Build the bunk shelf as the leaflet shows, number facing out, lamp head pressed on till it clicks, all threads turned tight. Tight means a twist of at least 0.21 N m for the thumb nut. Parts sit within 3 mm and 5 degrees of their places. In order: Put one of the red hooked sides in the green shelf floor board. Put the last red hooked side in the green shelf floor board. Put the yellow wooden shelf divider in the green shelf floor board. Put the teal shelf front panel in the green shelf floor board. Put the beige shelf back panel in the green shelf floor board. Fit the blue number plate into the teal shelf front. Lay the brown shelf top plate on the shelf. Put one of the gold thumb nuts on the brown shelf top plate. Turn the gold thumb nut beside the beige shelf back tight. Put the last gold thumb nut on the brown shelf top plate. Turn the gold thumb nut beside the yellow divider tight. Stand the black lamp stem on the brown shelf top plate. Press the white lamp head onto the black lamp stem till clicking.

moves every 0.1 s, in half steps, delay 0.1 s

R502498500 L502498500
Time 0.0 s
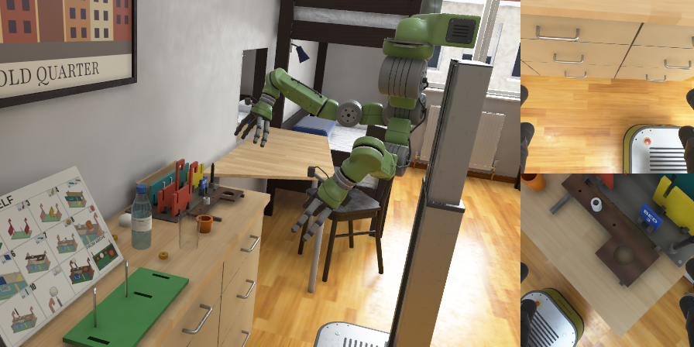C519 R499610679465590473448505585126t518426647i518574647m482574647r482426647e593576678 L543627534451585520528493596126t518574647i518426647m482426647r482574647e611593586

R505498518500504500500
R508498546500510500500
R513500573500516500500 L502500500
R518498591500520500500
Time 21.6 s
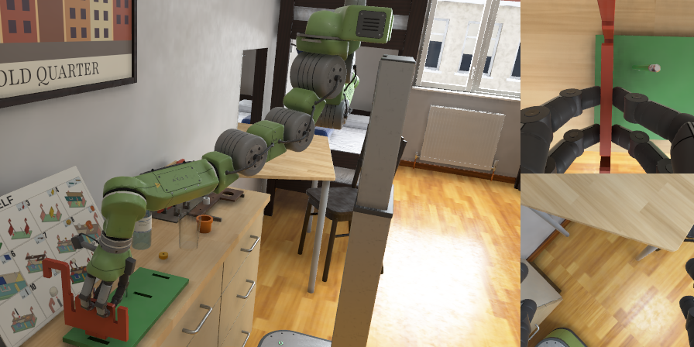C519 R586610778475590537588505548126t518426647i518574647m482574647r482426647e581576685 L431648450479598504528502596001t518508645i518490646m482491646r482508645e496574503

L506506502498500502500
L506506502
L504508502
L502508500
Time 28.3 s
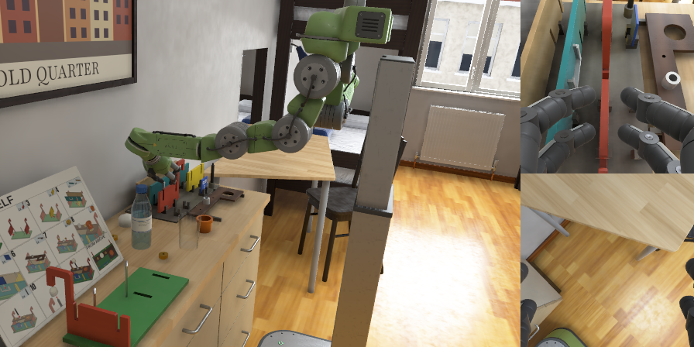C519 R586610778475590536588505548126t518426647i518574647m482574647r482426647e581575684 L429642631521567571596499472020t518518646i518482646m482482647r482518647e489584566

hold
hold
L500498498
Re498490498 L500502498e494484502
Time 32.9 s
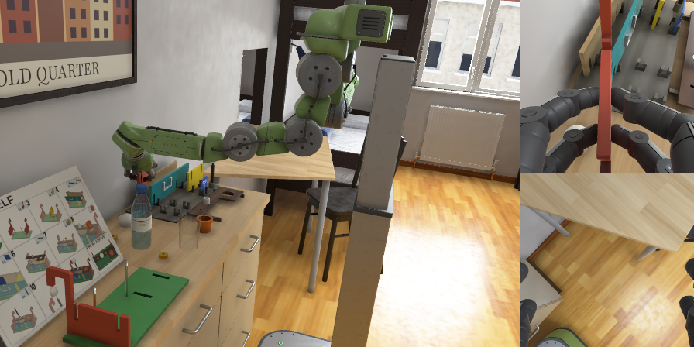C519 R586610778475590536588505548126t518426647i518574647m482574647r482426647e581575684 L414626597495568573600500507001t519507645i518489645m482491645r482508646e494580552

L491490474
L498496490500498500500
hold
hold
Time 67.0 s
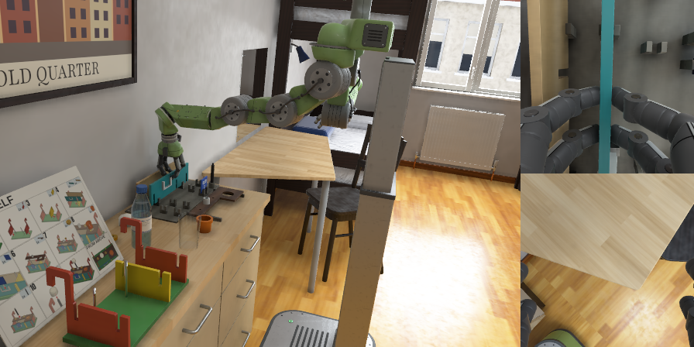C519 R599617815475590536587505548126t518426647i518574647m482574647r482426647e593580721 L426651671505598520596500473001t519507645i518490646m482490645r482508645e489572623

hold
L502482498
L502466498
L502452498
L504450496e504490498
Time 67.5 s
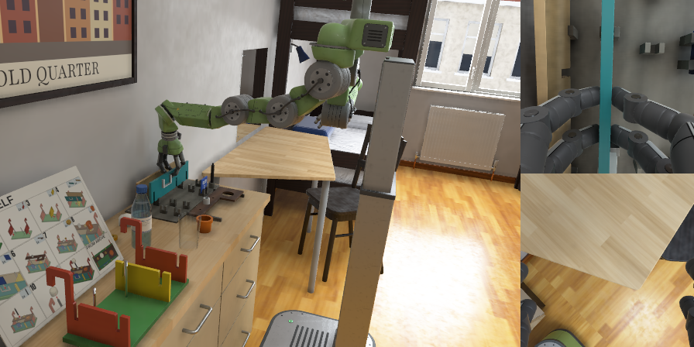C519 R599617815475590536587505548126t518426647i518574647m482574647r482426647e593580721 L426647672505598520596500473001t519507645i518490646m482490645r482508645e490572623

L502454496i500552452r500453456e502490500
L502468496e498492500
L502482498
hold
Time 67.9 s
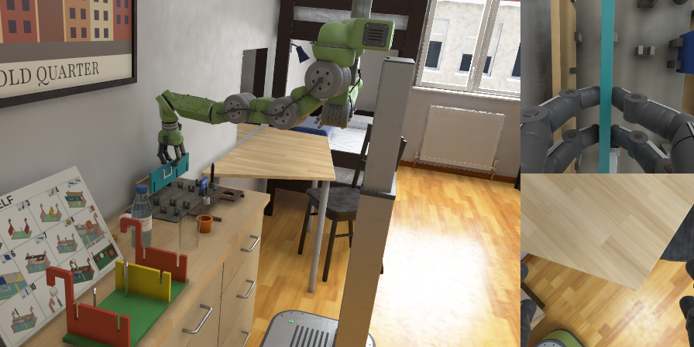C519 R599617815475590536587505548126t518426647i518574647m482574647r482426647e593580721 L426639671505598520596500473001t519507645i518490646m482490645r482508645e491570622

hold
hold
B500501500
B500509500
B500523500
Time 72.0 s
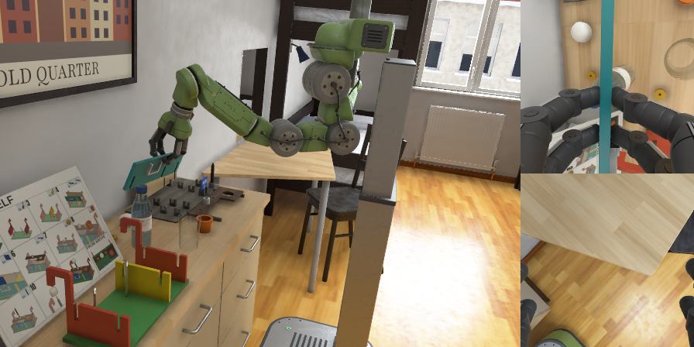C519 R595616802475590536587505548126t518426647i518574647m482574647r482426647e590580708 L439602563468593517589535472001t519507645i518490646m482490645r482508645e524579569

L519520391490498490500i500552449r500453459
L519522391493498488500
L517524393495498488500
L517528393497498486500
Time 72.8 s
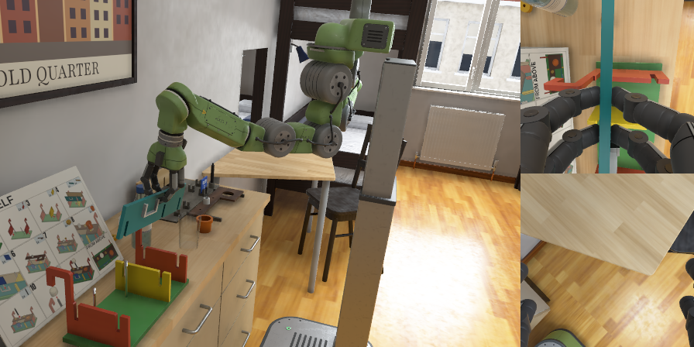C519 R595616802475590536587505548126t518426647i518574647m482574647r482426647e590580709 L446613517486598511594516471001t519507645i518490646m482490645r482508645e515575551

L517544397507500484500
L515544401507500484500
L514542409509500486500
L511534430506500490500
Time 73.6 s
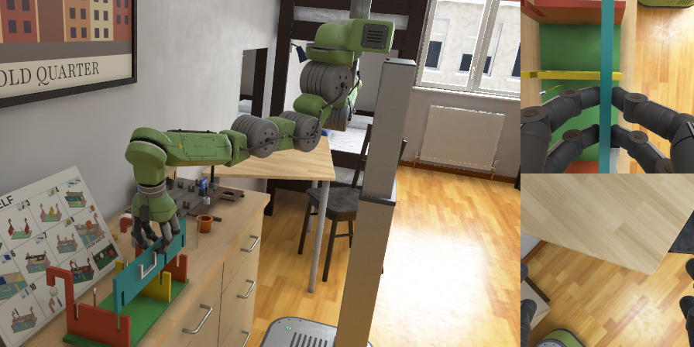C519 R595616802475590537587505548126t518426647i518574647m482574647r482426647e590580708 L452629485504598521596502472001t519507645i518490646m482490645r482508645e503570527

hold
hold
Lt499463472r500453460
hold
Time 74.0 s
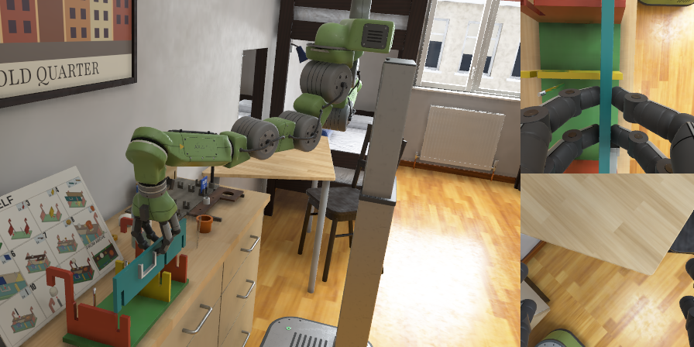C519 R595616802475590536587505548126t518426647i518574647m482574647r482426647e590580708 L452629485504598520596502472001t519507645i518490646m482490645r482508645e503571527

hold
L502500502
hold
hold
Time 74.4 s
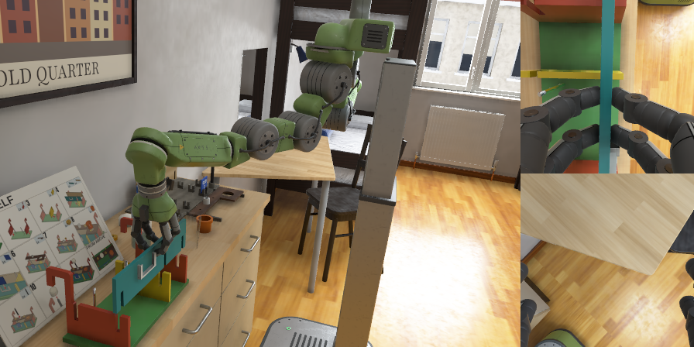C519 R595616802475590536587505548126t518426647i518574647m482574647r482426647e590581708 L452629485504598520596502472001t518507645i518490646m482490645r482508645e503571527

hold
L498508496502498502500
L494522492
L496530494
L500534498
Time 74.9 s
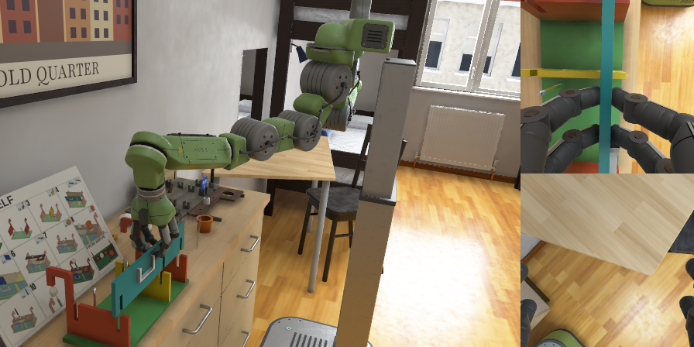C519 R595616802475590536587505548126t518426647i518574647m482574647r482426647e590580708 L451633484503598522596503473001t518507645i518490646m482490645r482508645e502572526

L502534500500500502500
L504530500
L504516500
hold
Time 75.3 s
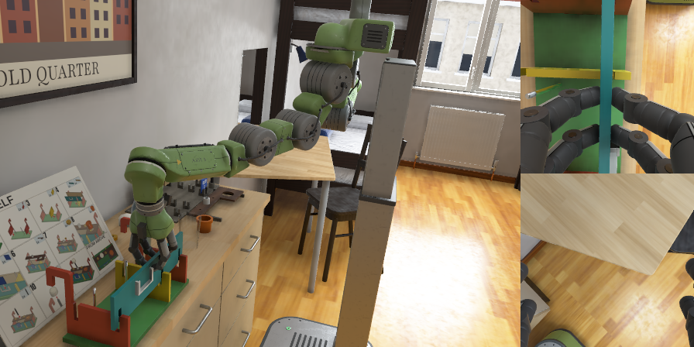C519 R595616802475590536587505548126t518426647i518574647m482574647r482426647e590580708 L451640484503598522596503473001t518507645i518490646m482490645r482508645e503575526

Lt500463472i500552448r500454461
hold
L502498500
hold
L502500500
L502504500
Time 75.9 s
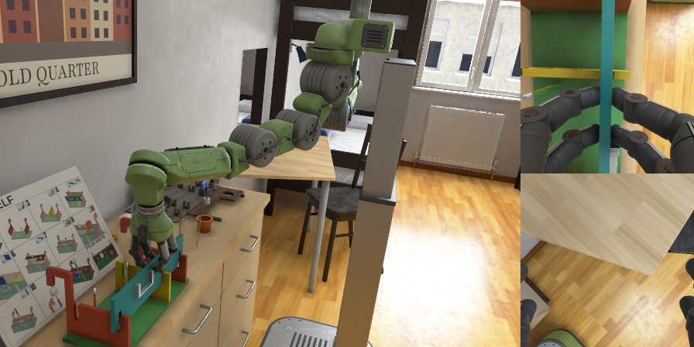C519 R595616802475590536587505548126t518426647i518574647m482574647r482426647e590581708 L451640484503598522596503473001t518507645i518490646m482490645r482508645e503575526

L502508502
L502508502
L502508500
L502508500
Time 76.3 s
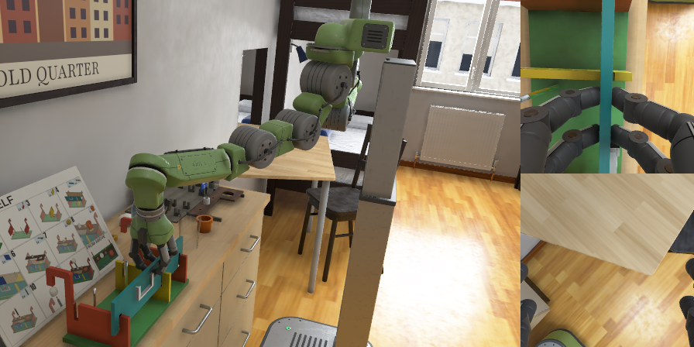C519 R595616802475590536587505548126t518426647i518574647m482574647r482426647e590580708 L451642484503598522596503473001t518507645i518490646m482490645r482508645e502576526

L504508500
L504508500
L502510500
L502508500
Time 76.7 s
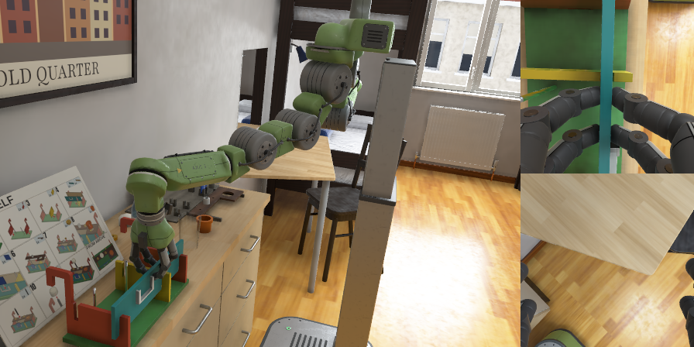C519 R595616802475590536587505548126t518426647i518574647m482574647r482426647e590581708 L451645484503598522596503473001t518507645i518490646m482490645r482508645e503577526

L502508500
L502508500
L502508500
L502510500
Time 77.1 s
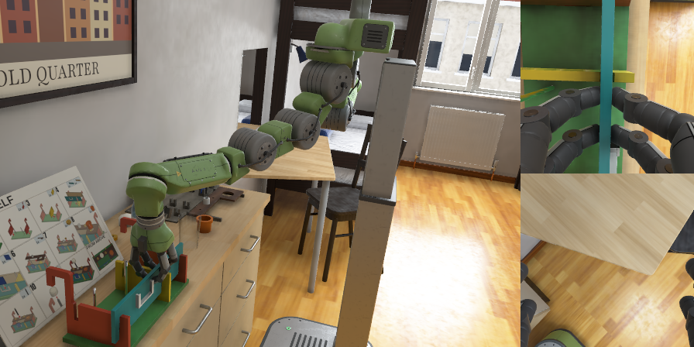C519 R595616802475590536587505548126t518426647i518574647m482574647r482426647e590580708 L451647484503598522596503473001t518507645i518490646m482490645r482508645e502578526

L502510500
L502508500
L502508502
L502508500
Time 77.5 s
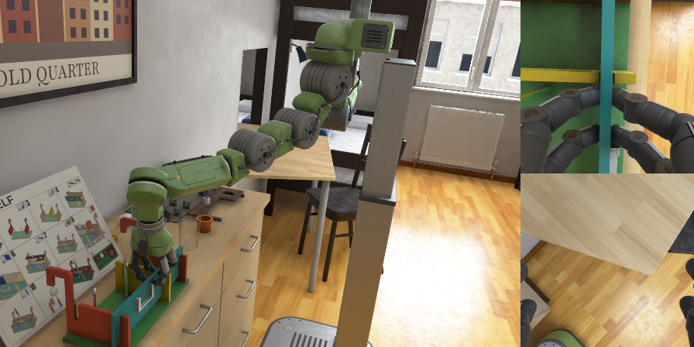C519 R595616802475590536587505548126t518426647i518574647m482574647r482426647e590580708 L451650484503598522596503473001t518507645i518490646m482490645r482508645e502578526

L502508500
L502508500
L502508500
L502508500
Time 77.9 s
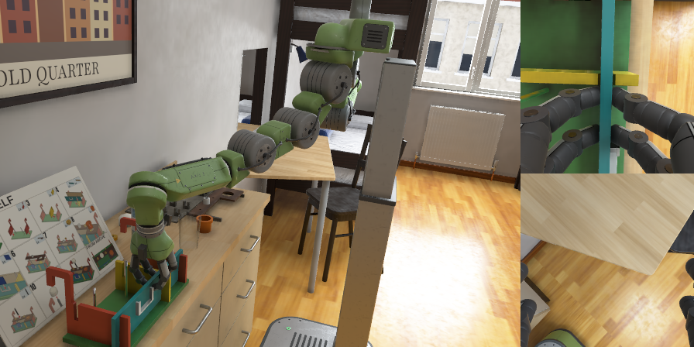C519 R595616802475590536587505548126t518426647i518574647m482574647r482426647e590580708 L451652484503598522596503473001t518507645i518490646m482490645r482508645e502579525

L502506500i500552447r500454462
hold
hold
hold
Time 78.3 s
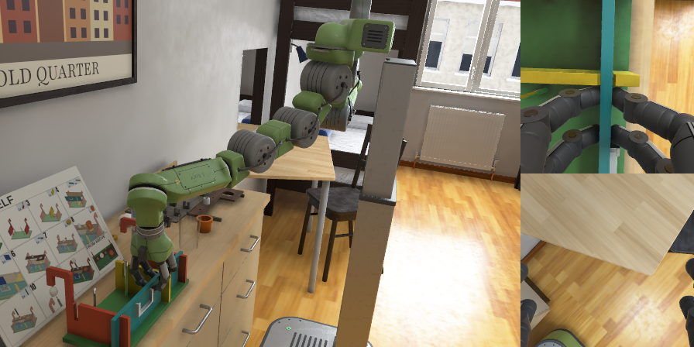C519 R595616802475590536587505548126t518426647i518574647m482574647r482426647e590580708 L451653484502598521596504473001t518508645i518490646m482490645r482508645e502579525

Lt500470480i500545463m500541470r500462474
Lt500489495i500519491m500516493r500485494
L504504502t500501500i500500501m500500501r500500501
L504504502t500501500i500499500m500499500r500501500
Lt500501499i500499499m500499499r500501499
Lt500501499i500499499m500499499r500501499
Lt500505500i500495500m500495500r500506500
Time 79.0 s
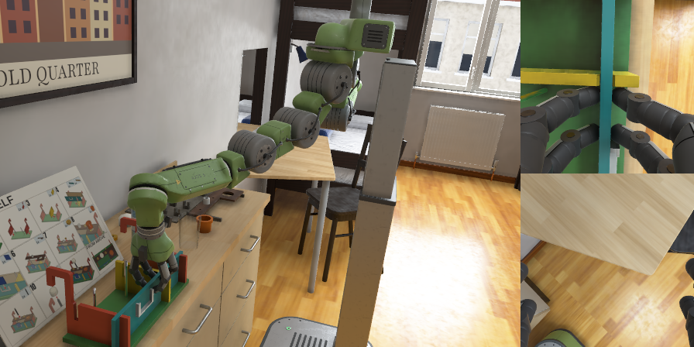C519 R595616802475590536587505548126t518426647i518574647m482574647r482426647e590581708 L451653484502598521596504473007t518510646i518487646m482487646r482510646e502579525

Lt500507501i500494500m500494500r500508500
Lt500506501m500495500
Li500498501m500498501
L502494500r500501501
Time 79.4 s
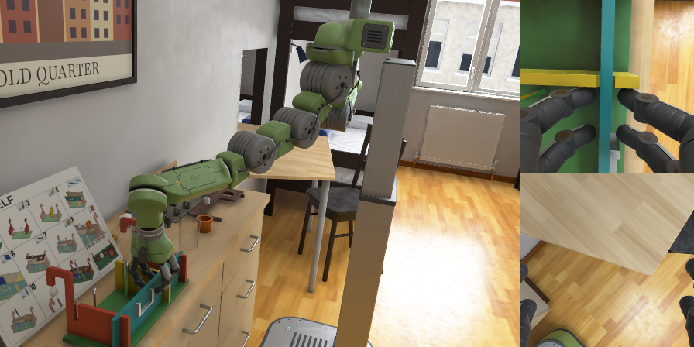C519 R595616802475590536587505548126t518426647i518574647m482574647r482426647e590580708 L451653484503598522596503473019t518517646i518482646m482482646r482518646e502579525

L502476500
L502460500
L502454500
L502460500
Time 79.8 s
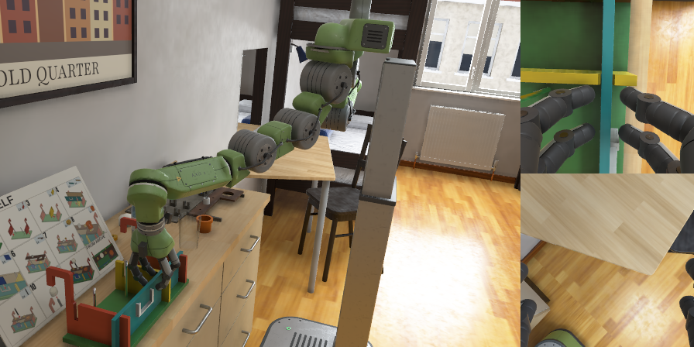C519 R595616802475590537588505548126t518426647i518574647m482574647r482426647e590581708 L451648484502598521596504473020t518518646i518482647m482482647r482518647e503578526

L502476500
L502492500
hold
hold
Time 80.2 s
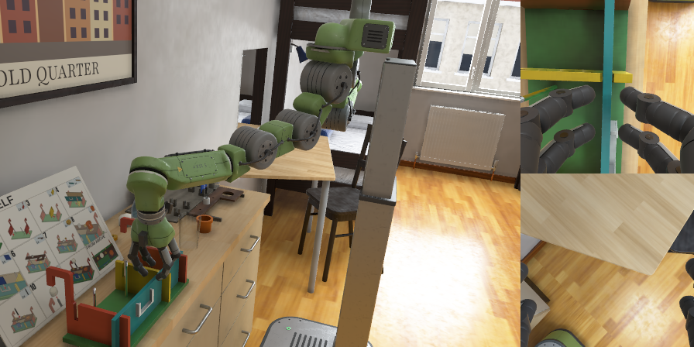C519 R595616802475590536588505548126t518426647i518574647m482574647r482426647e590581708 L451644484502598521596504473020t518518646i518482647m482482647r482518647e503577526

L503490526500500502500e511522521
L502478554500500504500e522538543
L502470582498500506500
L501464600498500506500
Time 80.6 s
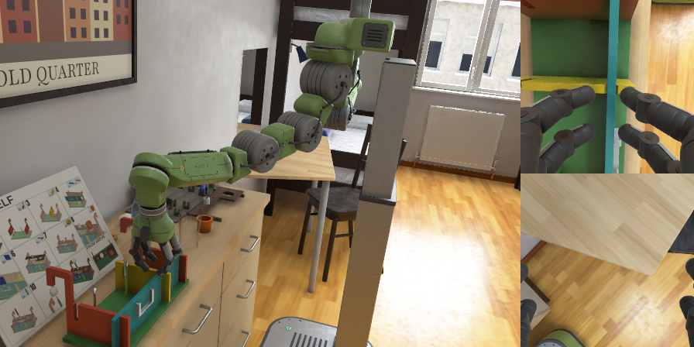C519 R595616802475590537588505548126t518426647i518574647m482574647r482426647e590580708 L451642489501598521596505473020t518518646i518482647m482482647r482518647e505581530

L501462610500500506500
L501460610502500506500
L499462608502498506500
L497466608502498506500
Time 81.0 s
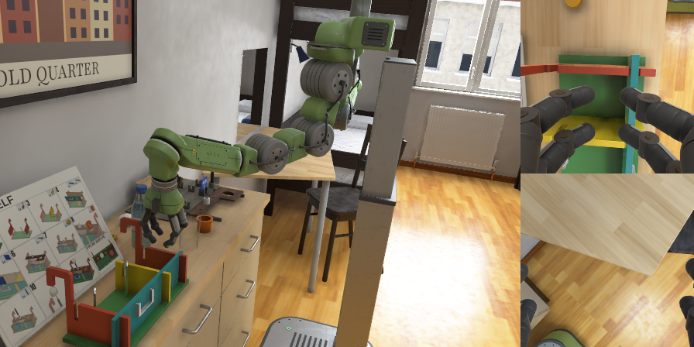C519 R595616802475590536588505548126t518426647i518574647m482574647r482426647e590580708 L450634511496598519596509473020t518518646i518482647m482482647r482518647e513585546

L495470610500500506500
L493472612500500506500
L491476614502500506500
L489480614502500506500
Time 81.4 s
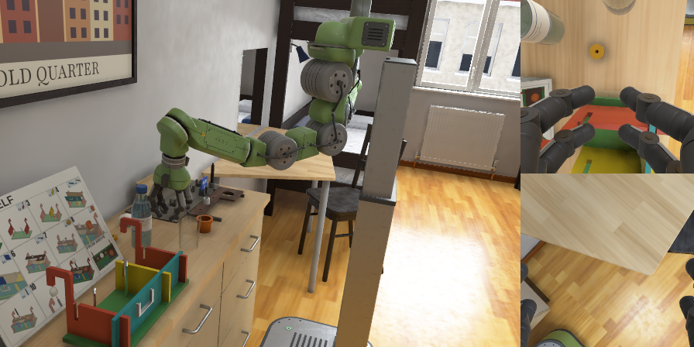C519 R595616802475590537588505548126t518426647i518574647m482574647r482426647e590580708 L449627537490598517596514474020t518518646i518482647m482482647r482518647e521586562

L487484614500500506500
L483488613500500508500e518510539
Re500502502 L481490611502500508500e510514535
Re500498500 L481492611502500506500e505512530
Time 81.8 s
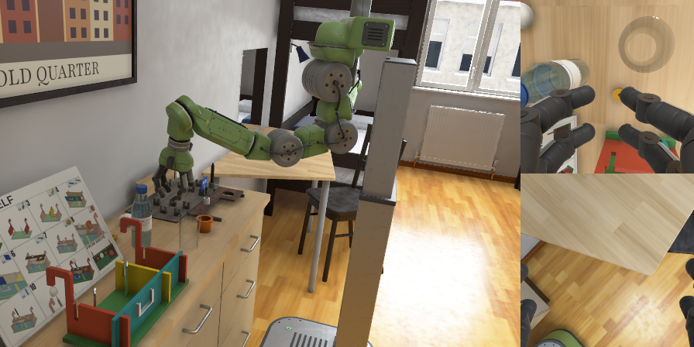C519 R595617802475590536588505548126t518426647i518574647m482574647r482426647e590580708 L445624562485598516595519474020t518518646i518482647m482482647r482518647e525588570

L479494611500500506500
L479500609500500508500
L477502607502500508500
L475504607502500508500
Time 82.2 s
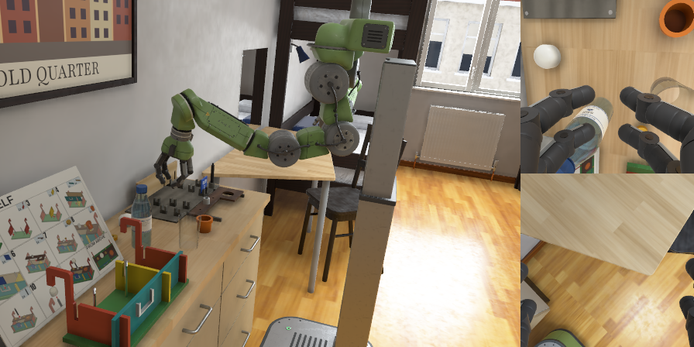C519 R595616802475590536588505548126t518426647i518574647m482574647r482426647e590580708 L441623583481597515594522474020t518518646i518482647m482482647r482518647e525589575

L473506609500498508500
L473510607500498508500
L471512607500500508500
L467514605500500508500
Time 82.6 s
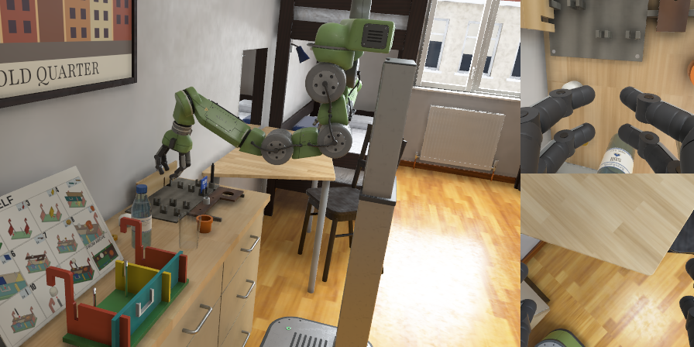C519 R595616802475590536588505548126t518426647i518574647m482574647r482426647e590580708 L435625606476596514593527475020t518518646i518482647m482482647r482518647e521590582

L465520603500500508500
L465524601500500508500
L463526598500500508500
L461530598500500508500
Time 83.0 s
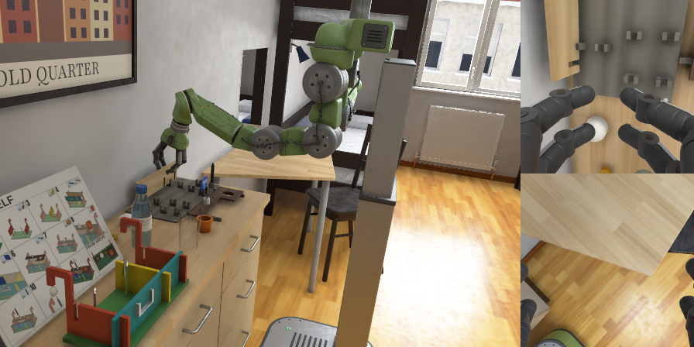C519 R595616802475590536588505548126t518426647i518574647m482574647r482426647e590580708 L427630632471595513591531474020t518518646i518482647m482482647r482518647e512588594

L459534598500500508500
L458534594500500508500
L458534592502500510500
L462532586502500510500
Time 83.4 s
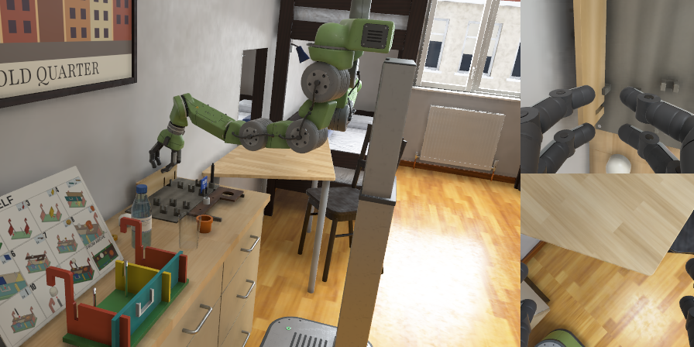C519 R595616802475590536588505548126t518426647i518574647m482574647r482426647e590580708 L419636651467594511590535474020t518518646i518482647m482482647r482518647e505586604

L471526569
L478516549500500504500
R502498496 L489508522500500504500
hold
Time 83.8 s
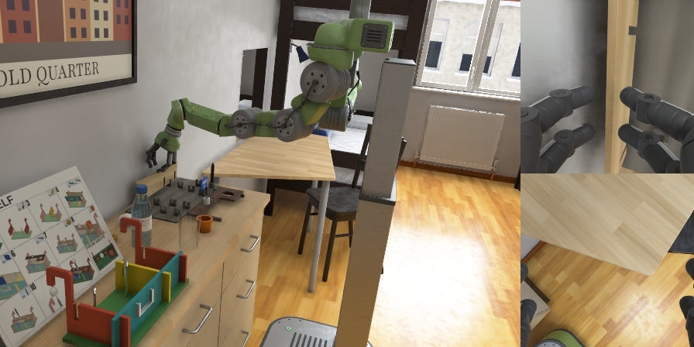C519 R595617803475590536588505548126t518426647i518574647m482574647r482426647e590580708 L412642668463592511589538474020t518518646i518482647m482482647r482518647e497579615

L500500494
hold
hold
L500498498
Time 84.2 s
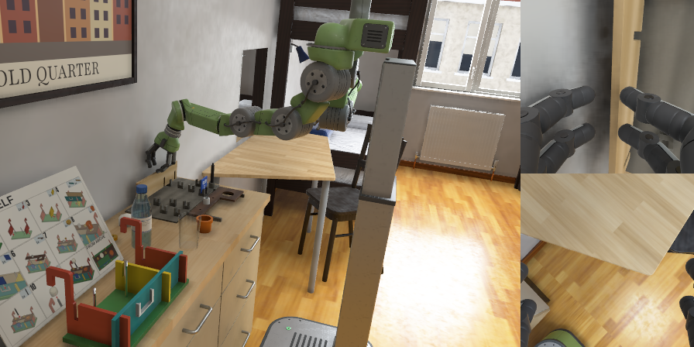C519 R595616802475590536588505548126t518426647i518574647m482574647r482426647e590580708 L411642668462592511588539474020t518518646i518482647m482482647r482518647e497580615

hold
L502508498
L500524496
L500536494500498500500
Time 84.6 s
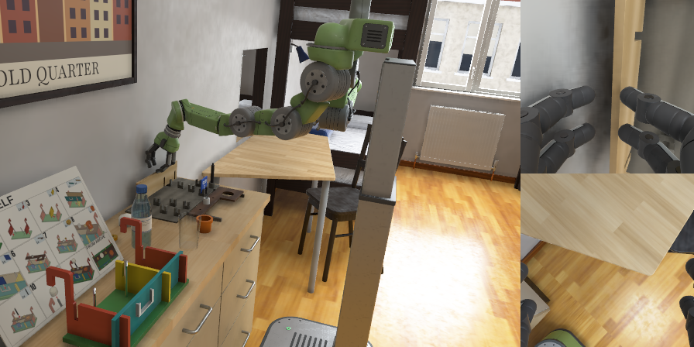C519 R595617802475590536587505548126t518426647i518574647m482574647r482426647e590580708 L411643668462592511588539474020t518518646i518482647m482482647r482518647e497580615

L498536494
L500526496
L502510498
L502500498
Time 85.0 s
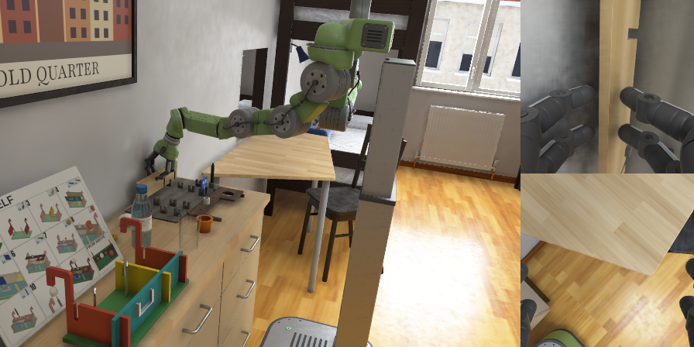C519 R595616802475590536587505548126t518426647i518574647m482574647r482426647e590580708 L411651667462592511589539475020t518518646i518482647m482482647r482518647e496581615

hold
hold
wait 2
L502498494
hold
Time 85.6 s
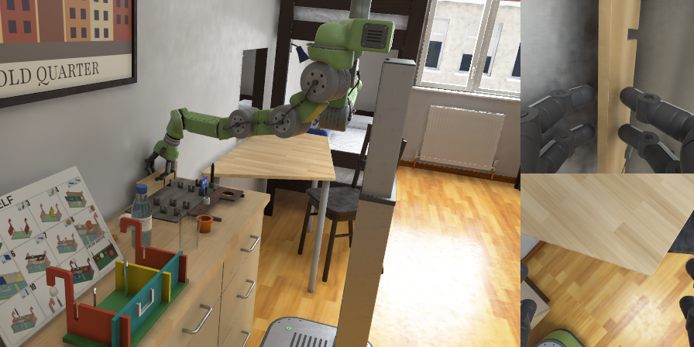C519 R595616802475590536587505548126t518426647i518574647m482574647r482426647e590580708 L411651667462592511589539475020t518518646i518482647m482482647r482518647e496581615

hold
hold
Lt500496501i500506500m500505500r500494500
L500498498
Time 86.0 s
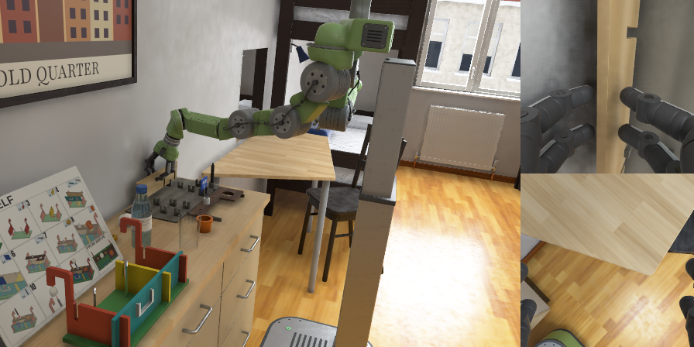C519 R595616802475590536587505548126t518426647i518574647m482574647r482426647e590580708 L411651667462592511589539475020t518518646i518482647m482482647r482518647e497581615

Lt500495500i500507499m500505500r500494500
Lt500494500i500507500m500505500r500494500
Lt500494500i500506500m500505500r500494500
Lt500499499i500502499m500501499r500498499
